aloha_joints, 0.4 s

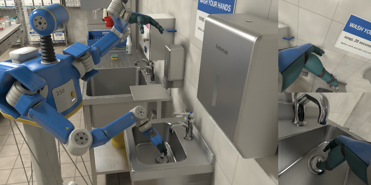R joints 56 11 -60 80 12 -89 115, 627 87 914, 24 29 -93, 78 -63 0, 29, tips 15 17 124, 15 77 125, 7 44 74. L joints 91 96 -32 124 79 -93 131, 488 263 1463, 72 -46 -51, -51 -86 5, 96, tips 15 12 123, 21 -106 124, 4 -106 125. Torso joints 662. Base. Camera 959 -894 1734, -38 82 -44, 91 42 0
[1.591, 1.669, -0.565, 2.157, 1.383, -1.628, 2.293, 1.00, 0.015, 0.012, 0.123, 0.021, -0.106, 0.124, 0.004, -0.106, 0.125, 0.985, 0.184, -1.046, 1.395, 0.211, -1.559, 2.009, 0.30, 0.015, 0.017, 0.124, 0.015, 0.077, 0.125, 0.007, 0.044, 0.074, 0.662, 0.000, 0.000, 0.000]

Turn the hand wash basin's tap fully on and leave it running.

[1.593, 1.668, -0.565, 2.157, 1.383, -1.630, 2.293, 1.00, 0.015, 0.012, 0.123, 0.021, -0.106, 0.124, 0.004, -0.106, 0.125, 1.006, 0.218, -1.041, 1.524, 0.246, -1.668, 2.028, 0.13, 0.015, 0.027, 0.124, 0.015, 0.066, 0.125, 0.007, 0.043, 0.074, 0.661, 0.000, 0.000, 0.000]
